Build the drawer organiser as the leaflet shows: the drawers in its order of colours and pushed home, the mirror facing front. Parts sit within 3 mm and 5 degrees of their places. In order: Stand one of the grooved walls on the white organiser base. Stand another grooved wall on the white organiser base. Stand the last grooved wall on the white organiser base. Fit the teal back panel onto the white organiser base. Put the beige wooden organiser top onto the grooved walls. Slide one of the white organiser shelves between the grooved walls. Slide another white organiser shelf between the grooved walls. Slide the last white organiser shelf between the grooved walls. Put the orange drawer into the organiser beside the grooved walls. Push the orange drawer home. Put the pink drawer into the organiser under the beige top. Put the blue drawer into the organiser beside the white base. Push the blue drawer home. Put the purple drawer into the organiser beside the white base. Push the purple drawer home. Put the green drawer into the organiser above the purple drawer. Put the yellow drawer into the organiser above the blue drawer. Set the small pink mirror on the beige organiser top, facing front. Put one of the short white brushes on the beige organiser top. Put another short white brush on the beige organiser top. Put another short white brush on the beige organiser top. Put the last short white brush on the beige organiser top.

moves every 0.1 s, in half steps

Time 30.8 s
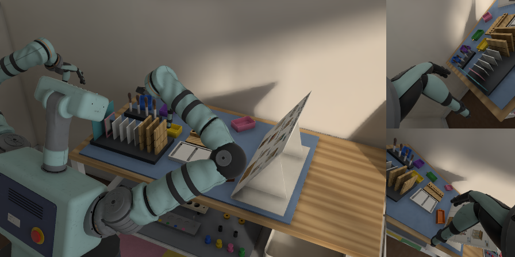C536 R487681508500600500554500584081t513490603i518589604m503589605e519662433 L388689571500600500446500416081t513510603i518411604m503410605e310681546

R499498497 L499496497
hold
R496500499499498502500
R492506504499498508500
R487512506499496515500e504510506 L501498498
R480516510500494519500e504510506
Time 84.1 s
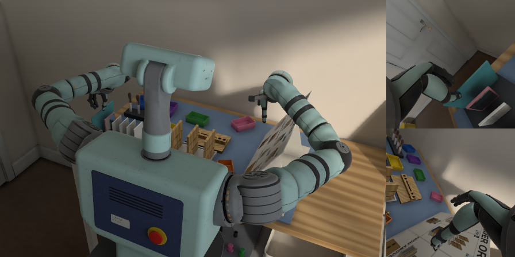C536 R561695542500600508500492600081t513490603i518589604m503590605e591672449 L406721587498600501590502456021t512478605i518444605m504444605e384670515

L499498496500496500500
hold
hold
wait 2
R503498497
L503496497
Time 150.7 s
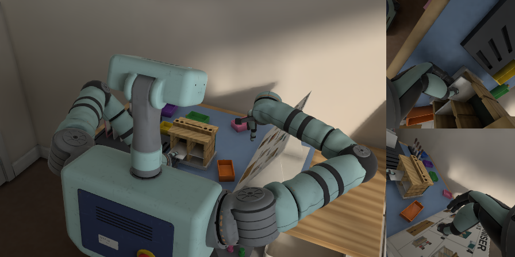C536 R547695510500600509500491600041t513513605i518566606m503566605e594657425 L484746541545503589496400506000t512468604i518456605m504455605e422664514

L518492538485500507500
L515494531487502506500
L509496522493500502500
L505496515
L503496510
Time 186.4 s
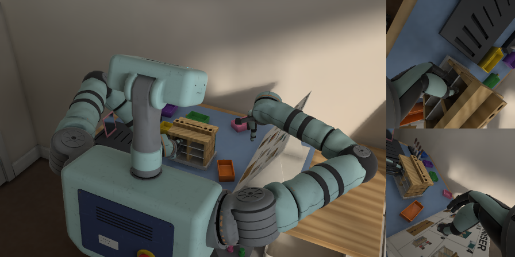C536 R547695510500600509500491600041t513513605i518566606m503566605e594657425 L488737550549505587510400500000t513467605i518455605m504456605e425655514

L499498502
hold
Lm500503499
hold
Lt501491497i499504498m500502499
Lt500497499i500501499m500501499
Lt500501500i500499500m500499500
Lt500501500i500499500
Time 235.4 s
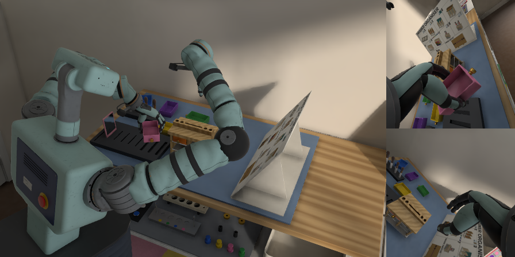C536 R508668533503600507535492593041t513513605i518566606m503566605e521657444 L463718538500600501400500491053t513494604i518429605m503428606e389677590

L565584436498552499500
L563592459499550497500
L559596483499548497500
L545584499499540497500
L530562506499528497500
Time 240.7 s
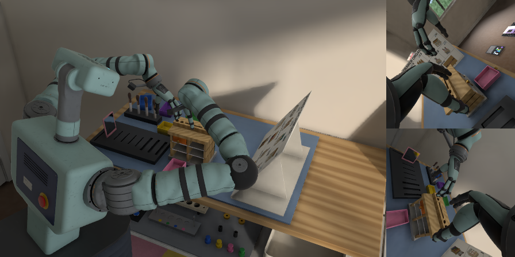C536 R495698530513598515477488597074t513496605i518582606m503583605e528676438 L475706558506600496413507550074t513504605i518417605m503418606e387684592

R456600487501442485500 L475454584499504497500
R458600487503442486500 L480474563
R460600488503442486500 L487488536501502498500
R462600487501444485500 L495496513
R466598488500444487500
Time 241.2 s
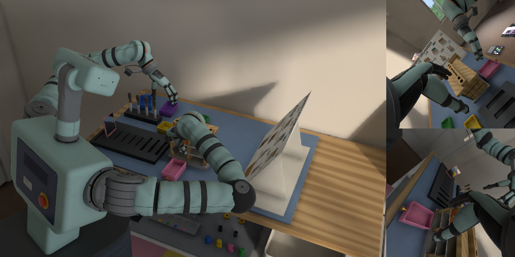C536 R485724527516596524432493573074t513496605i518582606m503583605e529697438 L472702570508600495415509551074t513504605i518417605m503418606e381683593

R470596489502446488500
R475582491502454488500
R484558492501468490500
R491532495502482494500
R496510499501492498500
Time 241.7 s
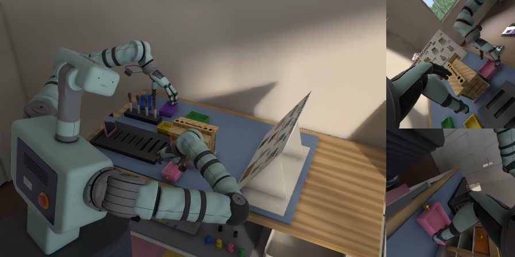C536 R480744526514594531410500543074t513496605i518582606m503583605e526711439 L472702570508600495415509551074t513504605i518417605m503418606e381683593

hold
hold
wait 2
R501504498500502500500
R501514498
R500528500500502500500
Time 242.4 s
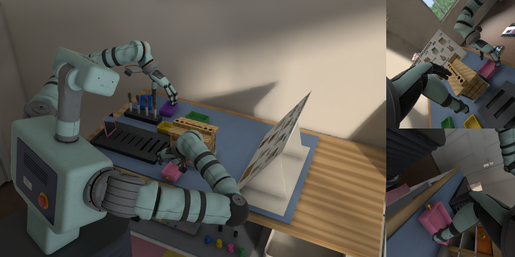C536 R480746526514594531410500543074t513496605i518582606m503583605e526712439 L472702570508600495415509551074t513504605i518417605m503418606e381683593

R500538500
R499530497
R499518497
R498508499
hold
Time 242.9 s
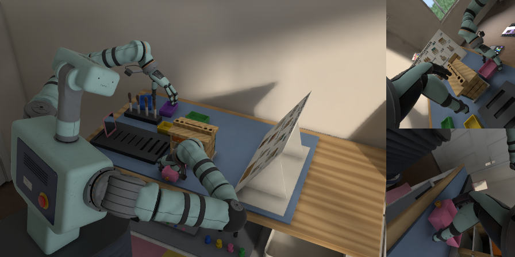C536 R480753526515594531410500543074t513496605i518582606m503583605e525717439 L472702570508600495415509551074t513504605i518417605m503418606e381683593

hold
hold
Rt500505500i500496500m500494500
hold
Ri500496500
Rt500504500i500496500m500495500
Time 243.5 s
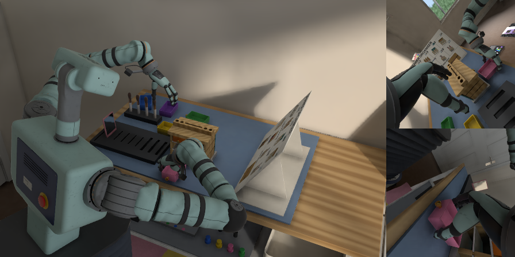C536 R480753526515594531410500543064t513501605i518578606m503577605e525717439 L472702570508600495415509551074t513504605i518417605m503418606e381683593

Rt500505500m500495500
Ri500496500m500495500
Rt500504500i500496500m500495500
Rt500504500m501500500
Rt500499500i500496500
Rt500501500i500501500m500499500
Rt500507500i500497500m500496500
Rt500515500i500493500m500494500
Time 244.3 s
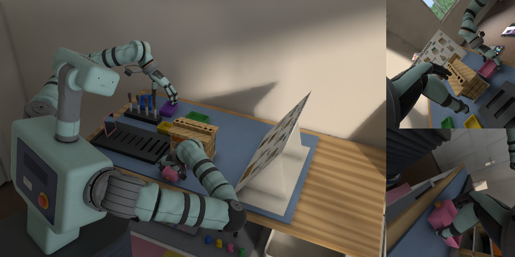C536 R480753526515594531410500543056t513505605i518573606m504573605e525717439 L472702570508600495415509551074t513504605i518417605m503418606e381683593

Rt501518499i499490500
Rm500494499
R499494497i499489499m500493499
R499488497i500489499
R498482499
R498480499t500517498
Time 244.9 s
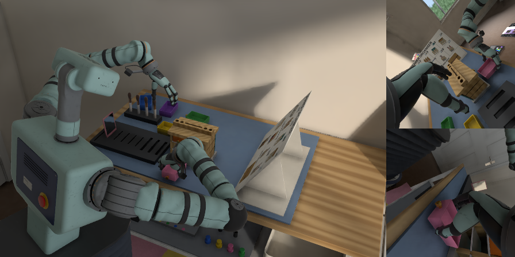C536 R480751526515594531410500543053t513506605i518572605m504572605e525716439 L472702570508600495415509551074t513504605i518417605m503418606e381683593

R501474496
R505468491500498500500
R514456484500496500500
R528440474500494500500
R538432471500492500500
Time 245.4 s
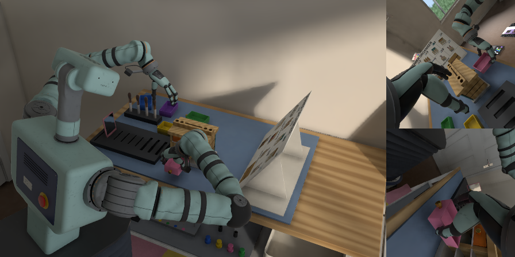C536 R484741523514594531409500541053t513506605i518572605m504572605e527708435 L472702570508600495415509551074t513504605i518417605m503418606e381683593

R547434476500492500500
R547448487498494499500
R535466497498496499500
R520480503500496500500
R508492503
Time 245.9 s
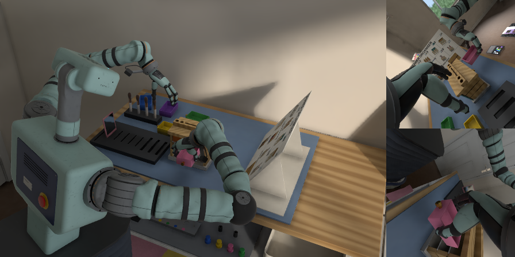C536 R494729520512594531407500536053t513506605i518572605m504572605e528700431 L472702570508600495415509551074t513504605i518417605m503418606e381683593

hold
hold
R499498504503502497500
R502502511508502494500
R504502514
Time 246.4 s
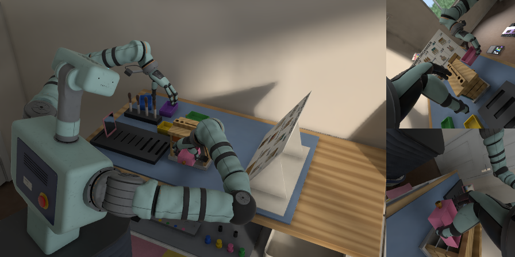C536 R495730521514593534407501536053t513506605i518572605m504572605e528701431 L472702570508600496415509551074t513504605i518417605m503418606e381683593

R504500512
R504498512
R505498510
R505496504
R504496499500502500500
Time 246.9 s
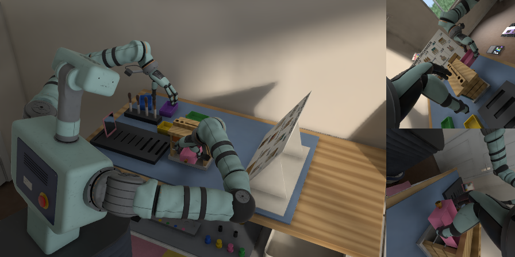C536 R497730525514593535407501536053t513506605i518572605m504572605e528702434 L472702570508600495415509551074t513504605i518417605m503418606e381683593

R501496503500506500500
R496496505503510499500
R495498507503510499500
R497498508500506500500
R498496506
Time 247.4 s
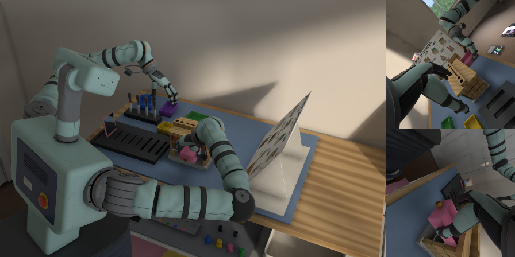C536 R497730526517593534409501542053t513506605i518572605m504572605e528702435 L472702570508600495415509551074t513504605i518417605m503418606e381683593

hold
hold
hold
R503496510
R509496522
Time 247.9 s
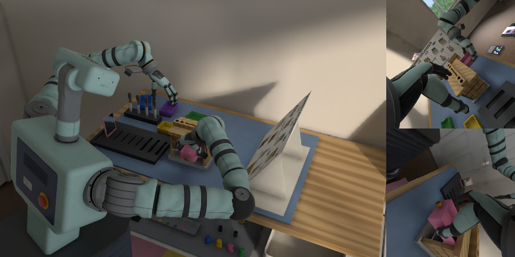C536 R498730529517593534409501542053t513506605i518572605m504572605e528702436 L472702570508600496415509551074t513504605i518417605m503418606e381683593

R512498527
R512498527
R508496520
R504496512
hold
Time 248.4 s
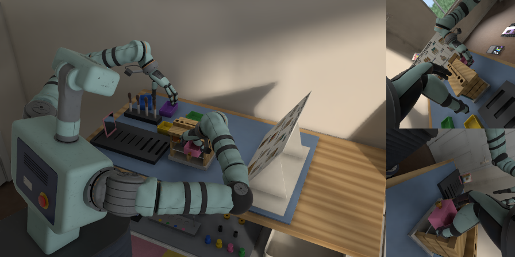C536 R500730534517593534409501542053t513506605i518572605m504572605e528703442 L472702570508600495415509551074t513504605i518417605m503418606e381683593

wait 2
Rt501509500i500495500m500496500
Rt500501500i500499500m500499500
Rt500499500i500501500m500501500
Rt500499500i500502500m500502500
Rt500498500i500502500m500503500
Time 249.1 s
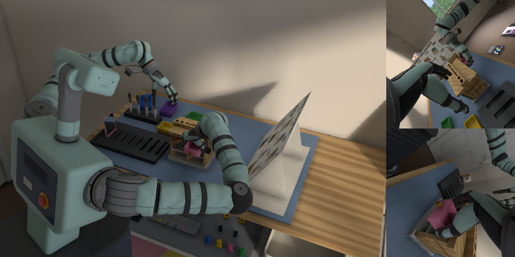C536 R500730534517593534409501542057t513504605i518573605m504573605e528703442 L472702570508600495415509551074t513504605i518417605m503418606e381683593

Rt500498500i500503500m500503500
Rt500494500i500506500m500505500
Rt500495500i500505500
Rt500497500m500503500
hold
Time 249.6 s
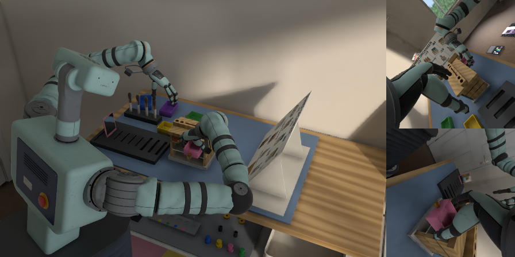C536 R500730534517593534409501542068t513499605i518579606m504579606e528703442 L472702570508600495415509551074t513504605i518417605m503418606e381683593

R493498485
R482498462
R477498450500502500500
R479500452502502501500
R486504461504502499500
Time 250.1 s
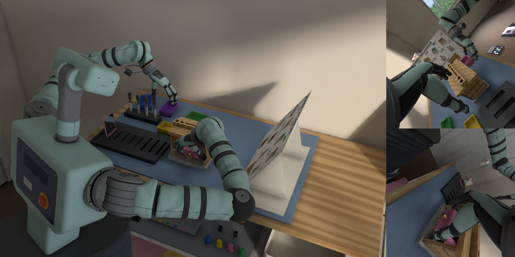C536 R496731525518592535410501543068t513499605i518579606m504579605e528702433 L472702570508600495415509551074t513504605i518417605m503418606e381683593

R499506472508506496500
R511510481511508493500
R520514486513508492500
R525514502515510493500
R523506531516512491500
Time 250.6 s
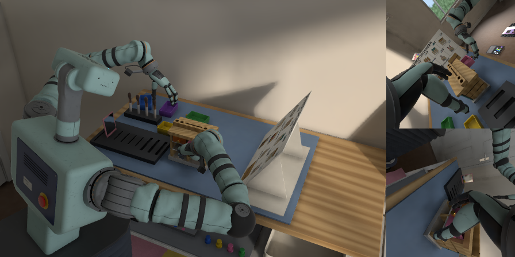C536 R500734522526586543414501550068t513499605i518579606m504579605e527705423 L472702570508600495415509551074t513504605i518417605m503418606e381683593

R519500547516512491500
R514498543513510492500
R511498534509506493500
R508496524
R505496515
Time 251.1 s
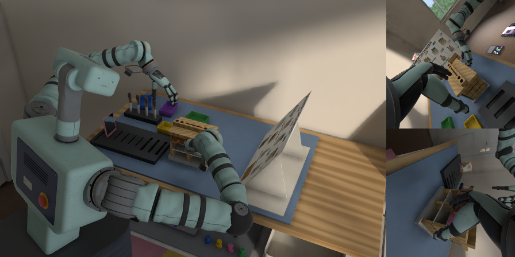C536 R505735532534580549417501556068t513499605i518579606m504579605e527709430 L472702570508600495415509551074t513504605i518417605m503418606e381683593

hold
R494498492
R488498475m499502500
R483484464m499501500
R482460462
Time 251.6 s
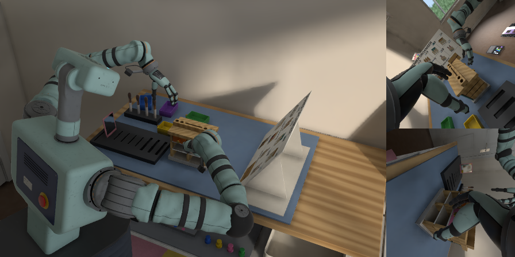C536 R503733529535580549417501556068t513499605i518579606m503580605e527708426 L472702570508600495415509551074t513504605i518417605m503418606e381683593

R487460472
R494480487e499498496
R497494497
hold
hold
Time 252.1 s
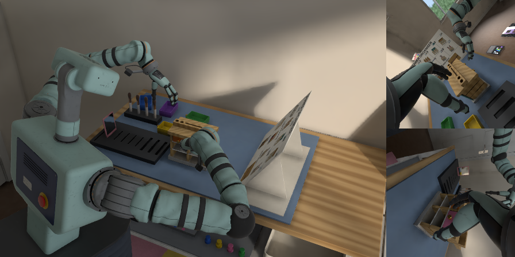C536 R502728525535580549417501556068t513499605i518579606m503580605e527705424 L472702570508600495415509551074t513504605i518417605m503418606e381683593

hold
R498496499
hold
R498496499
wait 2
R498488495501504509500 L491502518499496502500
R496476492499508521500 L483512543499490502500
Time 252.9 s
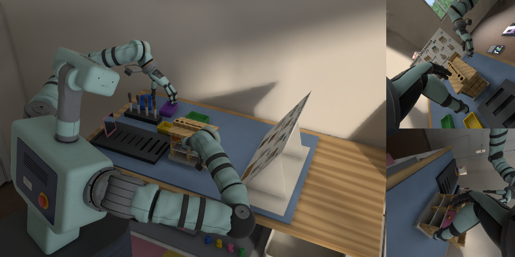C536 R502727525533581549418498557068t513499605i518579606m503580605e527705423 L471702572507600495414509550074t513504605i518417605m503418606e380683593

R501458498498512535500 L472524575501486503500
R507442509496516547500 L462532601501482503500
R514434520495518556500 L458536614501478503500
R518432527497518558500 L458540621503478503500
R519434530497518556500 L458540621502478505500
